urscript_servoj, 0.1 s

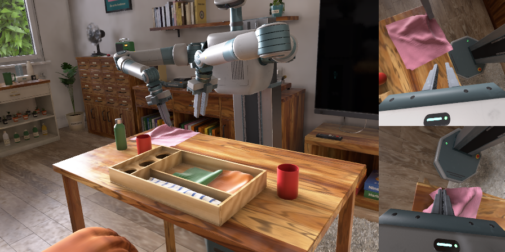R joints 92 69 -109 145 -94 71 -112, 320 -292 25, -15 22 -97, -11 97 23, 2. L joints 98 24 -99 134 94 -61 5, 362 -51 118, -14 -29 -95, -97 24 7, 24. Torso joints 602. Base. Camera 1425 802 460, -73 -63 -28, -64 77 -6
servoj([1.5988, 1.2022, -1.9092, 2.5353, -1.6338, 1.2405, -1.9571]) # right
rq_move(251) # right
servoj([1.7062, 0.4263, -1.7200, 2.3323, 1.6325, -1.0601, 0.0804]) # left
rq_move(208) # left
set_torso([0.602])
set_base([0.000, 0.000, 0.0000])

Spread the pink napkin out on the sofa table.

servoj([1.5960, 1.2216, -1.9102, 2.5436, -1.6513, 1.2433, -1.9640]) # right
rq_move(246) # right
servoj([1.7286, 0.4463, -1.7141, 2.3244, 1.6681, -1.0822, 0.1122]) # left
set_base([0.000, 0.000, -0.0003])
